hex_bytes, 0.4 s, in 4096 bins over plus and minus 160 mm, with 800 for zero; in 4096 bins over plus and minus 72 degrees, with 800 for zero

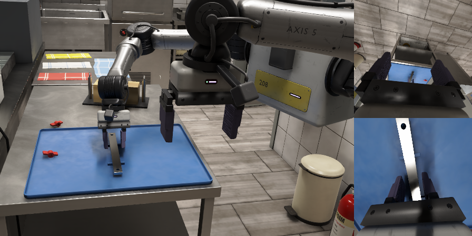R -161 520 1009, 8 94 -33, -97 0 -23, 40. L 49 237 527, -2 100 1, -96 -1 -26, 94. Base. Camera 1415, 2 39 92, 100 -6 0

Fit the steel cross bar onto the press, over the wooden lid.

7DB7FE878800800800922800800800800800800000800800800
